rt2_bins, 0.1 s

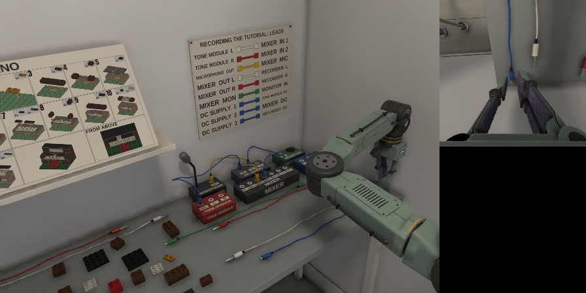R 540 -466 80, 1 -10 -100, 96 -26 4, 20. Base. Camera 226 595 706, 66 -61 -43, -70 -71 -8

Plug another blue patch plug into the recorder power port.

0 127 128 123 127 130 129 214 128 128 128
